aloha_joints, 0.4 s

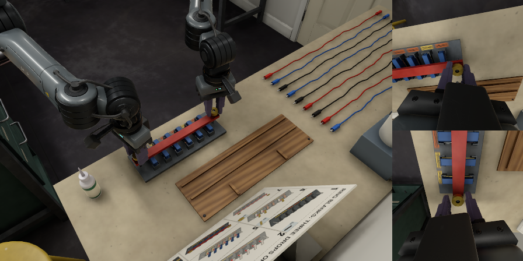R joints -4 10 -21 94 -61 -81 -27, 316 -120 72, 0 0 -100, 94 34 0, 34. L joints -18 6 -29 103 33 -83 165, 277 132 72, 0 0 -100, 19 98 0, 23. Torso joints 757. Base. Camera 747 -177 710, -53 28 -80, 47 88 0
[-0.321, 0.105, -0.505, 1.800, 0.582, -1.449, 2.881, 0.25, -0.078, 0.174, -0.365, 1.635, -1.063, -1.421, -0.475, 0.36, 0.757, 0.000, 0.000, 0.000]

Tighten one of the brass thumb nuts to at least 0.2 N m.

[-0.321, 0.105, -0.500, 1.800, 0.567, -1.450, 2.857, 0.00, -0.084, 0.165, -0.352, 1.639, -1.060, -1.431, -0.465, 0.00, 0.757, 0.000, 0.000, 0.000]
